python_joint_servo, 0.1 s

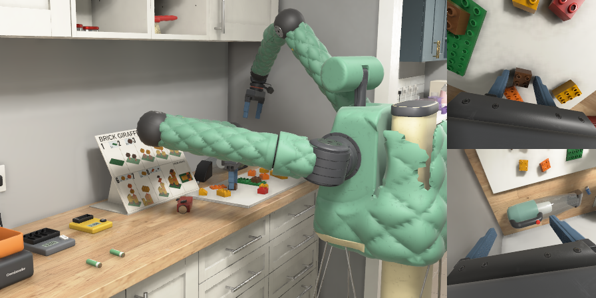R joints 147 -12 137 102 45 66 125, 732 -467 259, 11 14 -98, -1 99 14, 110. L joints 101 25 -100 120 95 -81 112, 584 -55 34, 0 0 -100, -32 95 0, 50. Torso joints 564. Camera -545 1833 576, 52 -84 -18, -85 -53 0
right.servo_j([2.561, -0.213, 2.399, 1.775, 0.791, 1.146, 2.177])
right.gripper.move(0.110)
left.servo_j([1.763, 0.442, -1.740, 2.097, 1.665, -1.409, 1.958])
left.gripper.move(0.050)
torso.move(0.564)

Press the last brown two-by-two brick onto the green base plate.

left.servo_j([1.762, 0.442, -1.740, 2.097, 1.666, -1.409, 1.958])
left.gripper.move(0.023)
